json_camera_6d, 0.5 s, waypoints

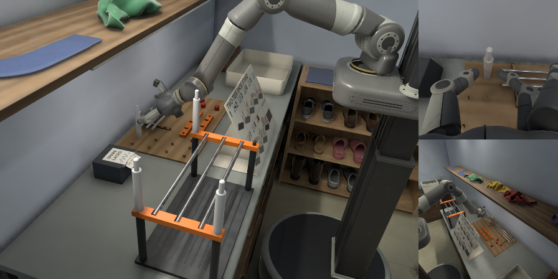R -252 -93 1417, -78 35 52, 31 -50 81, 38, tips 0 -32 176, 30 124 157, 0 30 178, -30 123 159. Base. Camera 820, 5 -84 -54
{"arm": {"position": [-0.252, -0.093, 1.417], "rotation": [-0.544, -0.790, -0.282, 0.313, -0.503, 0.805], "gripper": 0.038, "thumb": [0.000, -0.032, 0.176], "index": [0.030, 0.124, 0.157], "middle": [0.000, 0.030, 0.178], "ring": [-0.030, 0.123, 0.159]}, "base": [0.000, 0.000, 0.000]}

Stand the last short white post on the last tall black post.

{"arm": {"position": [-0.278, -0.080, 1.434], "rotation": [-0.543, -0.791, -0.282, 0.313, -0.503, 0.806], "gripper": 0.039, "thumb": [0.000, -0.032, 0.176], "index": [0.030, 0.124, 0.157], "middle": [0.000, 0.029, 0.178], "ring": [-0.030, 0.126, 0.156]}, "base": [0.000, 0.000, 0.000]}
